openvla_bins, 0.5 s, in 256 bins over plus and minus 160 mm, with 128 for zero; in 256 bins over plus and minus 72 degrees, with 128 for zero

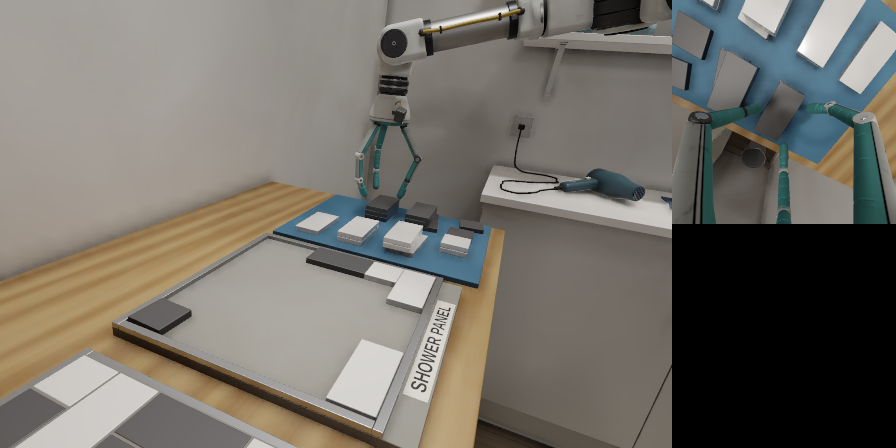R 99 -76 893, -8 93 35, -91 -21 35, 76, tips 0 -45 200, 38 22 199, -39 22 200. Base. Camera 303, 8 -93 -36

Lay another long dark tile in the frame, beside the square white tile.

127 138 130 128 128 128 112 128 128 128 128 128 128 128 128 128 128 128 128
